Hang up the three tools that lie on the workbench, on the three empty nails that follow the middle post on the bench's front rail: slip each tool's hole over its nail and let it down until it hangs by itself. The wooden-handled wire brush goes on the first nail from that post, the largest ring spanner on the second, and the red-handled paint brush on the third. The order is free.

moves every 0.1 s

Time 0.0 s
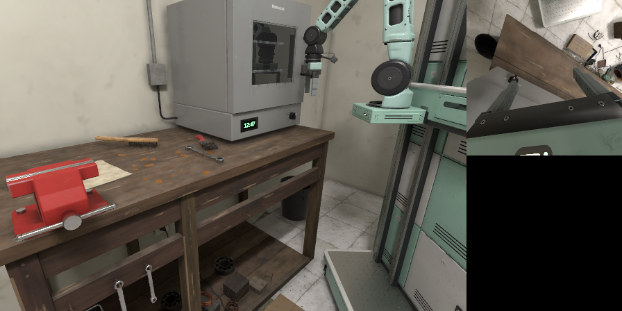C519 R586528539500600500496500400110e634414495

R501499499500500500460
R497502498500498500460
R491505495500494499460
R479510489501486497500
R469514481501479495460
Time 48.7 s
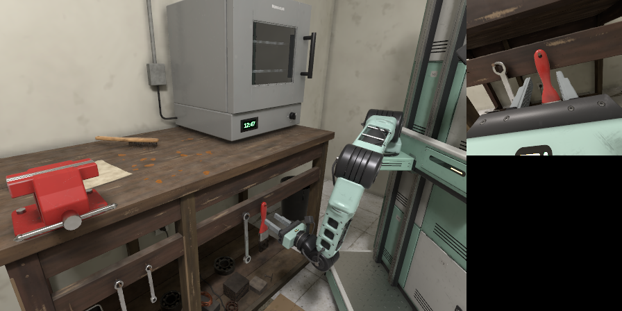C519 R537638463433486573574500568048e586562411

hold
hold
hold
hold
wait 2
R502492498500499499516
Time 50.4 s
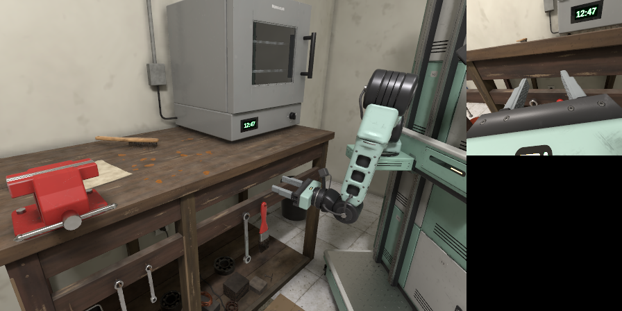C519 R539592450419495559559490580064e599511413

R483438497500495497500
R477440501500496497500
R472443505500498496500
R467447510499501495500
R463451514499504494500
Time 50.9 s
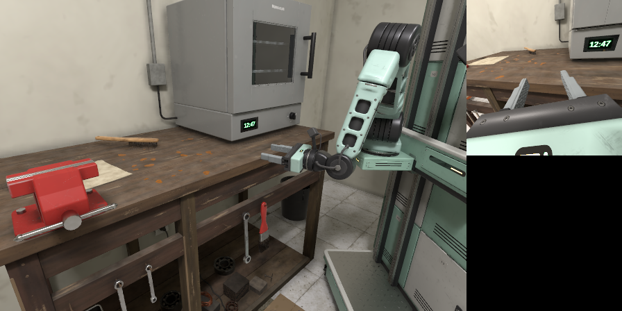C519 R527563451417501555555486583064e606483432

R459457517496508490500
R456463520493512487500
R454470524490515483500
R452477526487517479500
R451483526484515478500
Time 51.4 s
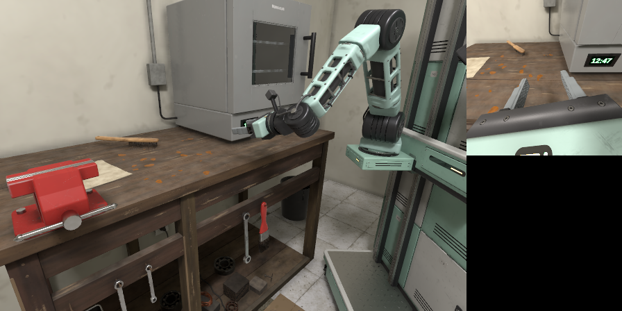C519 R504546462434528570567481571064e602475449

R449488525482511479500
R448492525480507481500
R446496525479503483500
R444499525480497487500
R442503525482493492500
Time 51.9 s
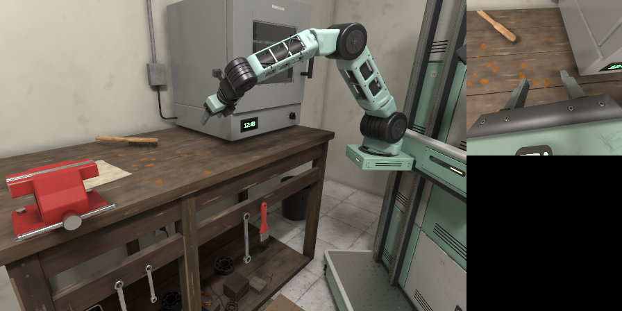C519 R478543474457567560569481570064e583482462

R441506525485489497500
R441508525488487502500
R441510525492485506500
R441512525496485510500
R441515525501485514500
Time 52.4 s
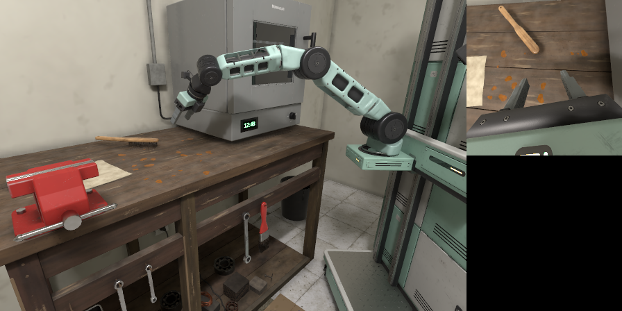C519 R448547486445575536552497585064e565498478

R442517525505486518500
R445519523508486519500
R449520521509488519500
R460521516507490515500
R472522509505493511500
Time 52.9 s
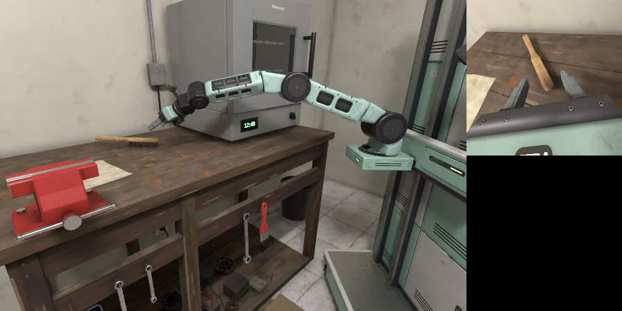C519 R422556498420552528534501594064e554518484

R486518504503496506500
R495514499
R500506498
hold
hold
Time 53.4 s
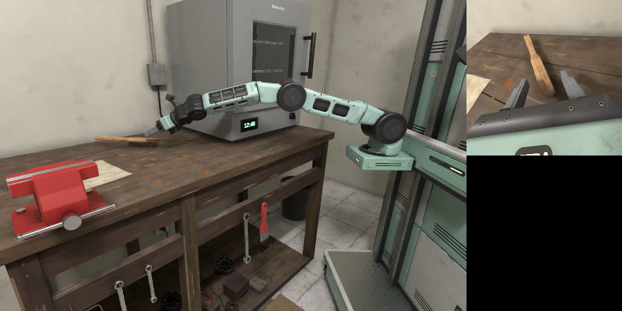C519 R418562499416547527530500595064e552524485

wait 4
R501499499
hold
hold
R501502499
R501506500
R501512500
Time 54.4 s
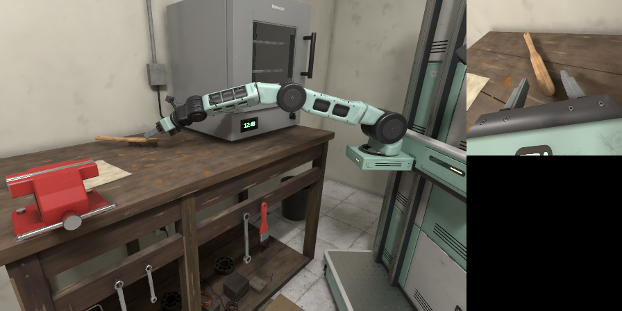C519 R418564499416547527530500595064e552524484

R501515500500500501500
R501514499
R501510499
R501504500
hold
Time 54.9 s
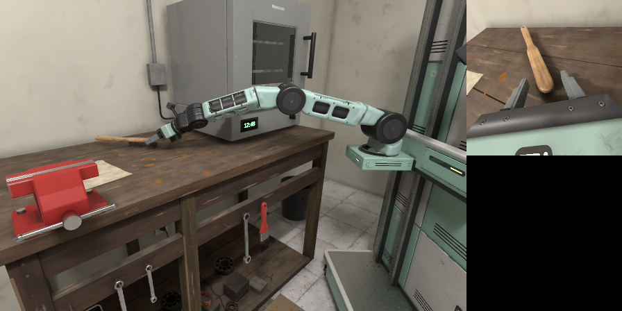C519 R418569499416547527530500595064e551526483

R501498500
R501498500500500500460
R501499499500500500460
R501499499500500500460
R501499499
R501499500500500500460
R501498500500500500490
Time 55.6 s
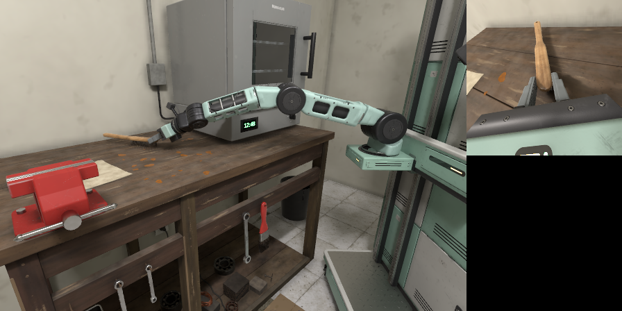C519 R418569499416547526530500595030e551526483

R501498500500500500490
R501498500500500500490
R501499500500500500490
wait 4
R505496497
R511494493
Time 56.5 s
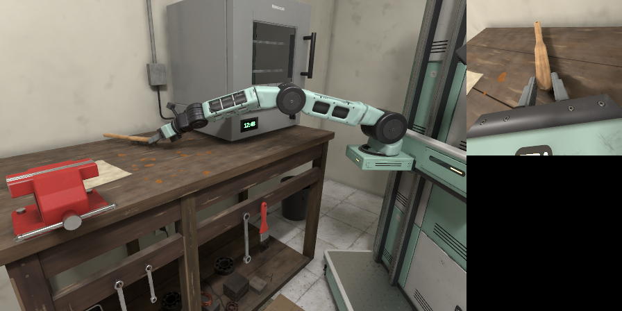C519 R418569499416547527530500595029e552525483

R523492487501501500500
R535493483501503500500
R546494478500505500500
R553496477500506500500
R555498476500506500500
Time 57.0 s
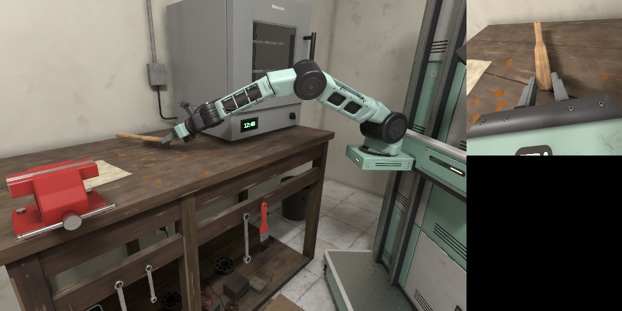C519 R436567490417548531535500594029e563507460

R556498476500507501500
R556498475500507501500
R555498474501507500500
R555499475501507500500
R556499474501507500500
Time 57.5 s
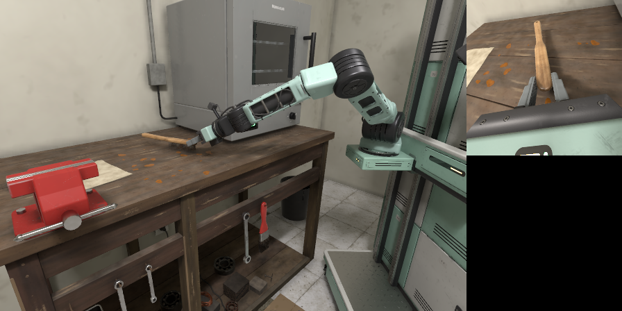C519 R463567479421547539545500589029e583503430

R556499474501506500500
R555499474501506500500
R555500474500506500500
R554501474500506500500
R547502478501505500500
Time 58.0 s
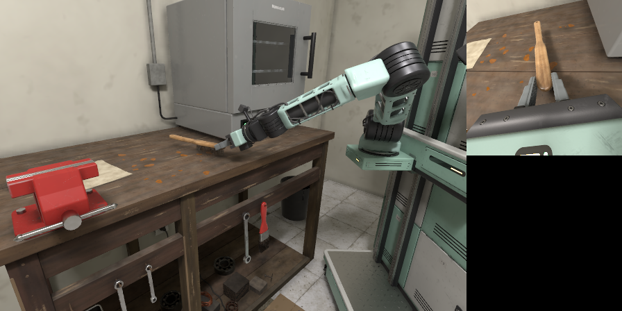C519 R490567467426547547554501584029e607501415

R538505481501504500500
R525506487
R515505492500501500525
R507503497
hold
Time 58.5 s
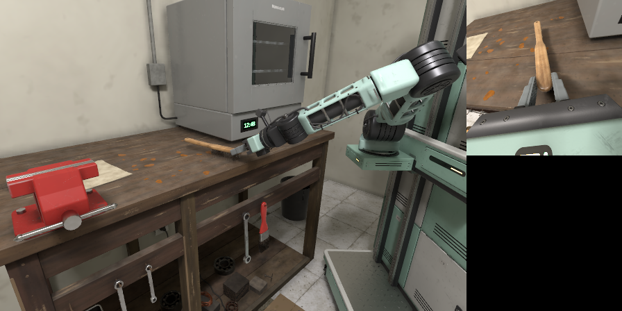C519 R502569461427547550557500582029e617501410

hold
hold
hold
hold
hold
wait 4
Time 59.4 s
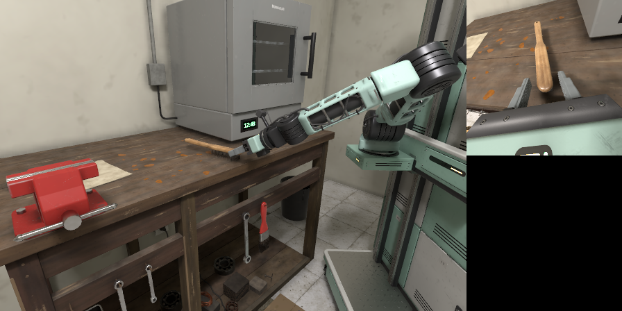C519 R502569461427547550557500582054e617501410

R497495503
R492490507500500500496
R484485512499500498500
R477484516496500494500
R471487521492500489500e461455563
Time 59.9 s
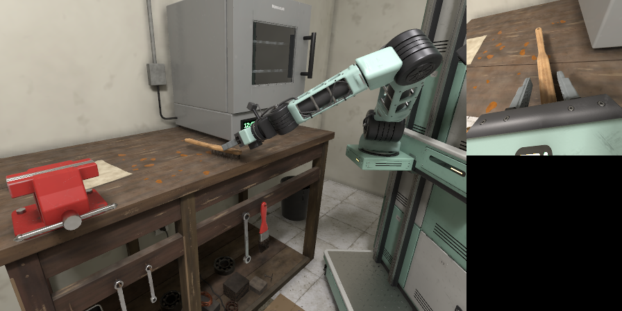C519 R495564466430553549557500582050e611494418

R469492523489500485500e456458576
R470497521488499483500e457469577
R472498519487499483500e460481573
R474499518487500483500
R473500519487500482500
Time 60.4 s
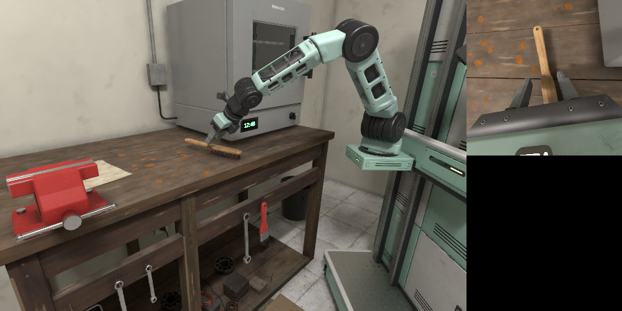C519 R480563476450579535557500582050e589481453

R471501520486499480500
R471501521486499480500
R473500519486500482500
R476500517488500484500
R482499513490500488500
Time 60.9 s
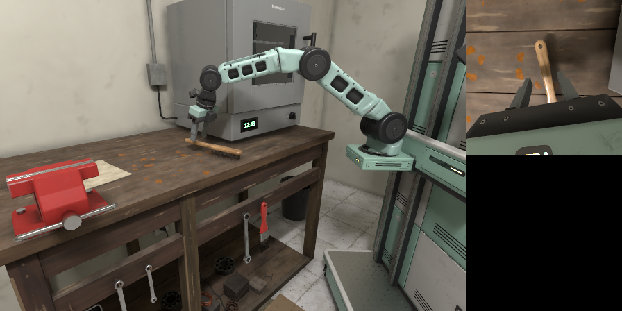C519 R466564485477596516557500582050e567496476

R488499509493500491500
hold
hold
hold
R500498500
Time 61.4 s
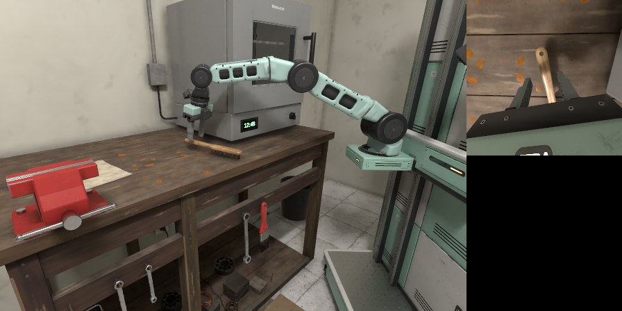C519 R464564487483598512557500582050e560506481

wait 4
R501499499
hold
R501498499
R501498499
hold
hold
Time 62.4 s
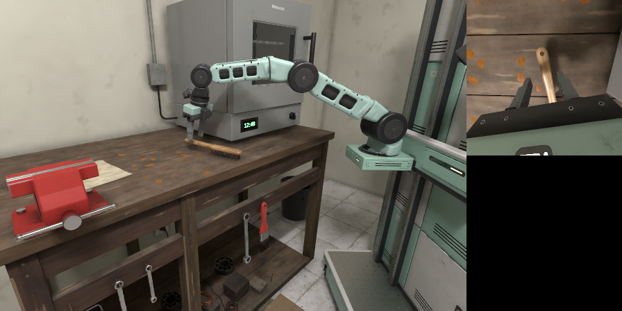C519 R464563487483598512557500582050e560506480

R501502500
R501506501
R502512501
R502516502
R502514501
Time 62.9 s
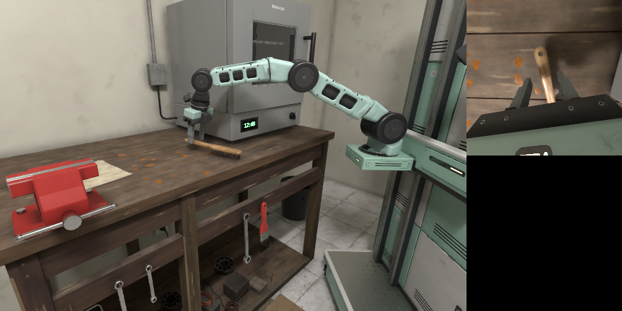C519 R464568487483598512557500582050e560506481

R501510501
R501504501
hold
R501499500
R501499499500500500460
R501499499500500500460
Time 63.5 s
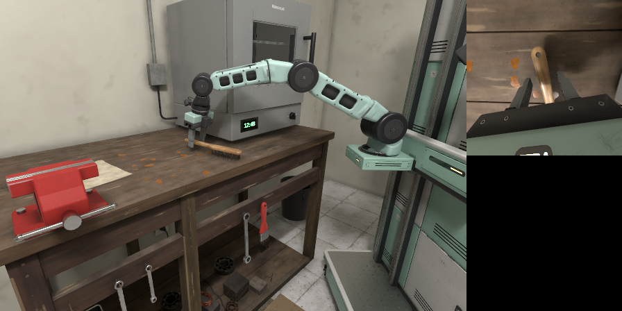C519 R465571488483598512557500582050e560506481

R500499500500500500460
R500499500500500500461
hold
hold
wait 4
R502492498502500503500
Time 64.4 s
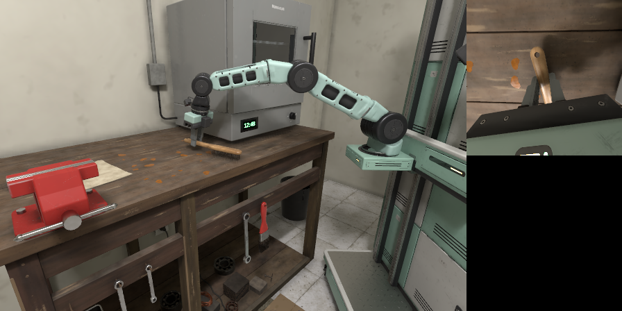C519 R464571488483598512557500582021e559506481

R503484497505501507500
R505470493510501513500
R508460489513502518500
R512452485516502522500
R516450482517503523500
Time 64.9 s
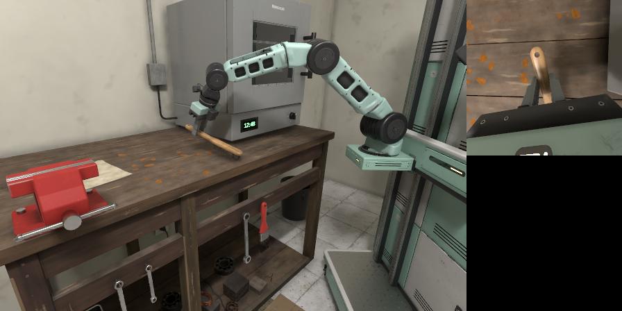C519 R467557484461588528559500581021e574489470

R519452478518503523500e549470448
R522455475519504523500
R525458471519504522500
R526460469518504521500
R525461470516503518500
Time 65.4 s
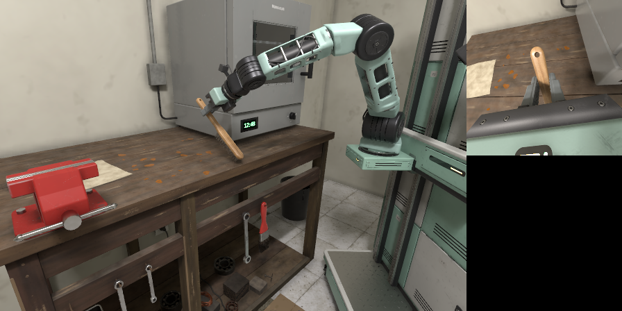C519 R478536472435554553563500578021e598479444

R522465474513503515500
R516472482508502509500
R510482489504501504500
R504490496
R502496498
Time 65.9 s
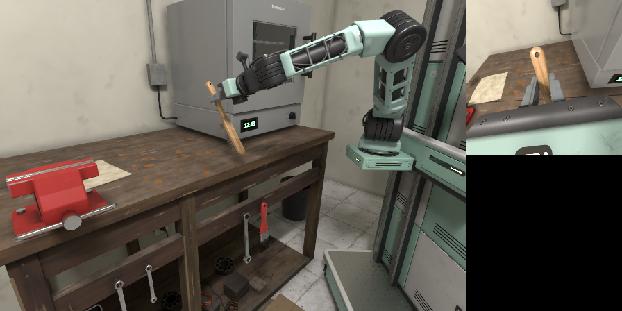C519 R485524464429537560565500576021e609480433

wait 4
R500499501
hold
R501499501
hold
hold
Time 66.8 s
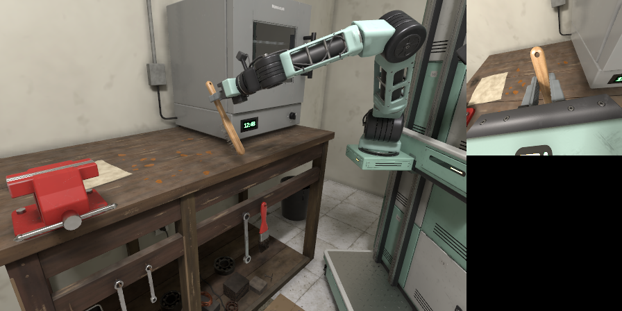C519 R485524464429537560565500576021e609480434

R501499500
R503498496
R506496490501500499500
R512495478502500497500
R520496466504500495500
R526503457507500495500
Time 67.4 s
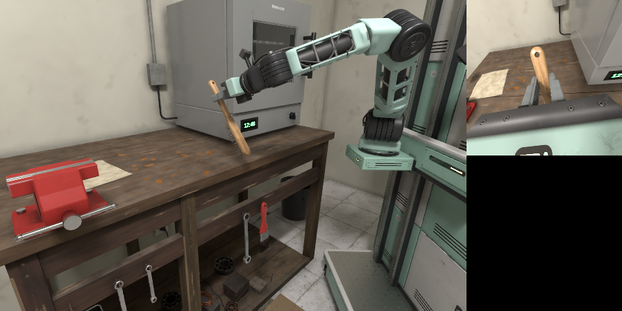C519 R489523457431538561565495576021e612480433

R529513454510501496500e518515472
R529526456512501498500e517525464
R527538461512501501500
R523547467511501503500
R519554472510501505500
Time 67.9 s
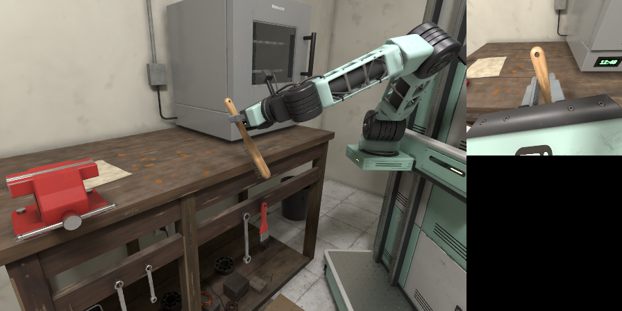C519 R502537436432527568565481573021e620492416

R515557478509501505500
R512561482507500506500
R508562485505499507500
R506564488504499508500
R503563491503500508500
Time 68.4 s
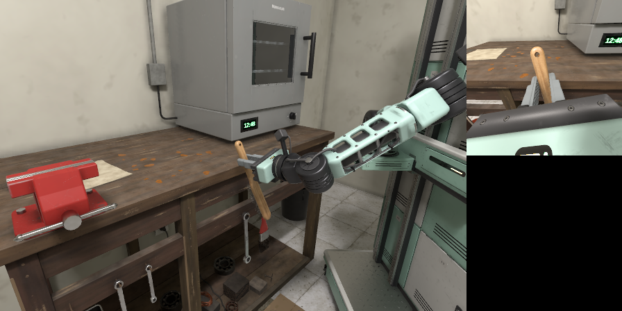C519 R508567427430511570568480571021e622519400

R501564493502500508500e495568482
R499565496502500509500e491569488
R497564498502500509500e490569494
R495564500501501508500
R493564501500501508500
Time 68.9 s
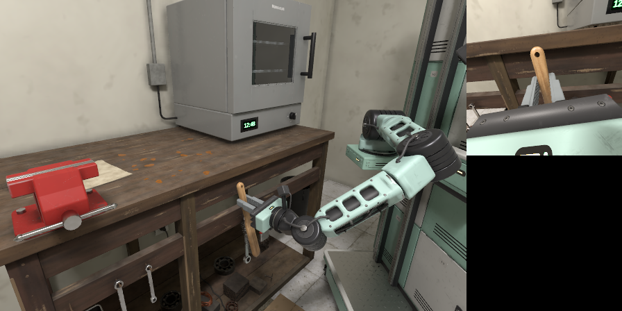C519 R507600425430498571571489570021e617552395

R491565503500501508500
R490564504501501509500
R489560506501501508500
R489553508500501506500
R488539509500501504500
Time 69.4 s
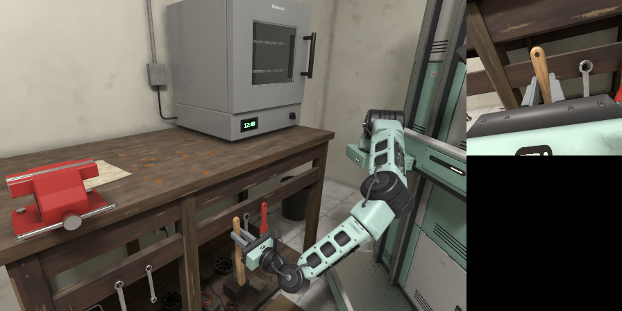C519 R502630428432488573573498568021e604583405

R489526510
R491514509500500501500
R494505506
R497500503
R499499502
